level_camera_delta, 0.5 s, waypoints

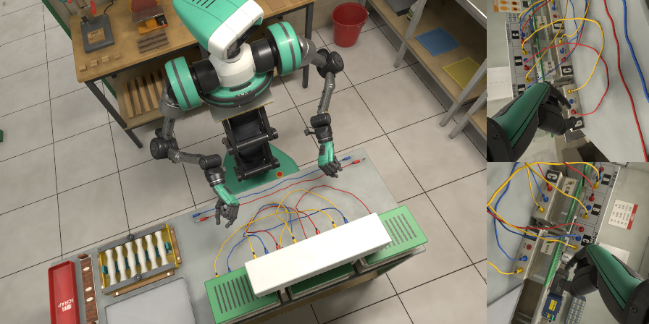R -214 1132 342, -34 45 -82, 92 0 -38, 9, tips 15 30 125, 15 64 125, 6 44 74, -10 40 66, -22 39 59. L 228 1253 573, 64 64 -42, 54 1 84, 9, tips 15 -30 124, 15 -63 125, 7 -44 74, -10 -40 67, -22 -39 59. Base. Camera 1370, -11 88 45, 99 12 0

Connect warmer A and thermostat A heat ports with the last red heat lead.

R399632573505566494499t501500499i500499500m500500499r500501500l500500500 L582538569496433493499t500500500i500500500m500500500l500500500 B500500500
